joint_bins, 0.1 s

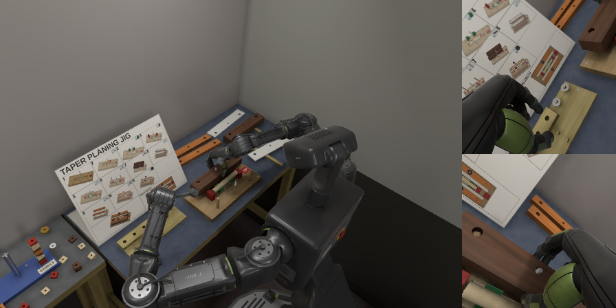R joints 81 40 -87 114 47 -81 77, 501 -119 91, 0 0 -100, 100 -1 0, 47, tips 15 14 125, 24 76 125, 6 76 125, -10 43 56, -22 41 51. L joints 84 63 -82 119 72 -60 29, 470 198 138, 0 0 -100, -87 50 -1, 17, tips 15 -25 124, 15 -68 125, 6 -44 75, -10 -40 66, -22 -39 60. Torso joints 429. Base. Camera -189 710 1204, 44 -58 -68, -75 -65 7

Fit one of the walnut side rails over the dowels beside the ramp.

127 128 128 128 127 129 128 86 128 128 128 128 128 128 128 128 128 128 128 128 128 128 128 128 128 128 128 128 128 128 44 128 128 128 128 128 128 128 128 128 128 128 128 128 128 128 128 128 128 128
